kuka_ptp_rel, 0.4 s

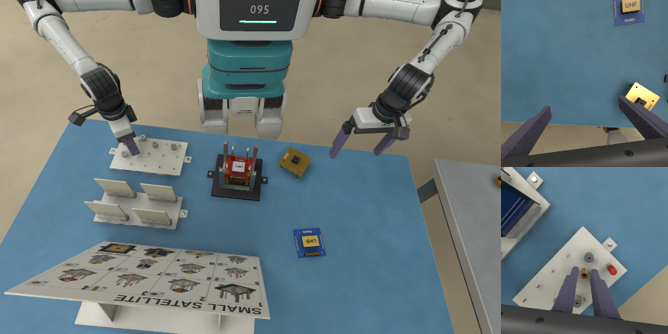R joints 76 89 -89 125 -98 80 102, 321 -390 888, -1 0 -100, -91 -41 1, 24. L joints 109 54 -108 105 100 -85 49, 449 269 988, 0 0 -100, 0 -100 0, 128. Torso joints 386. Base. Camera 834 -138 1603, -50 13 -86, 12 99 8

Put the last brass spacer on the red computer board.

R: PTP_REL {A1 -0.05, A2 0.00, A3 -0.03, A4 -0.02, A5 -0.03, A6 -0.05, A7 -0.02}
R: GRIP(0.0)
